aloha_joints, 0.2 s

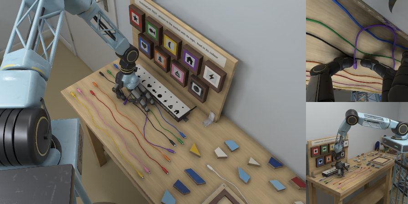R joints 4 75 -26 95 -133 -36 -117, 580 -245 5, -23 7 -97, -51 -86 6, 17, tips 0 -22 158, 30 125 157, 0 19 160, -30 124 157. Torso joints 821. Base. Camera -302 -284 1156, 60 -6 -80, -10 -99 0
[0.073, 1.303, -0.453, 1.664, -2.329, -0.637, -2.044, 0.11, 0.000, -0.022, 0.158, 0.030, 0.125, 0.157, 0.000, 0.019, 0.160, -0.030, 0.124, 0.157, 0.821, 0.000, 0.000, 0.000]

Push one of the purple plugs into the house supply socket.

[0.072, 1.303, -0.453, 1.665, -2.329, -0.638, -2.043, 0.11, 0.000, -0.022, 0.158, 0.030, 0.125, 0.157, 0.000, 0.019, 0.160, -0.030, 0.124, 0.157, 0.821, 0.000, 0.000, 0.000]
